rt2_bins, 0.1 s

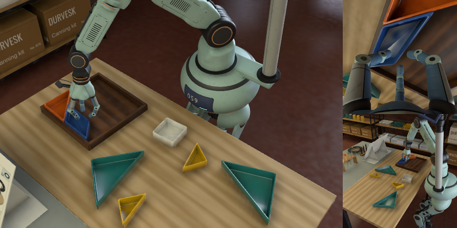R 430 -268 61, 13 1 -99, -99 3 -13, 40, tips 0 -30 146, 23 14 146, -23 14 147. Base. Camera 1063 696 1130, -55 -46 -70, -64 77 1

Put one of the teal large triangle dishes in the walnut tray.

0 134 146 134 128 122 149 182 128 128 128 128 128 128 128 128 128 128 128 128
